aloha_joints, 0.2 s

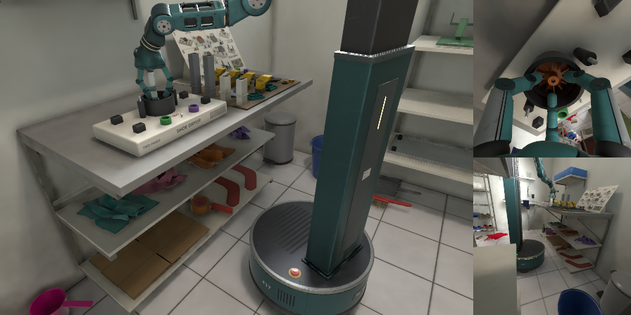R joints -61 31 56 -27 -55 -140, 373 437 903, 3 -3 -100, -87 -49 -1, 42, tips 0 -28 153, 27 16 153, -25 14 153. Torso joints 818. Base. Camera -515 821 1199, 67 -54 -50, -64 -77 -2
[-1.071, 0.547, 0.981, -0.467, -0.969, -2.445, 0.28, 0.000, -0.028, 0.153, 0.027, 0.016, 0.153, -0.025, 0.014, 0.153, 0.818, 0.000, 0.000, 0.000]

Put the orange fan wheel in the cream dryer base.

[-1.080, 0.548, 0.967, -0.477, -0.967, -2.430, 0.40, 0.000, -0.027, 0.152, 0.035, 0.020, 0.155, -0.040, 0.024, 0.154, 0.818, 0.000, 0.000, 0.001]
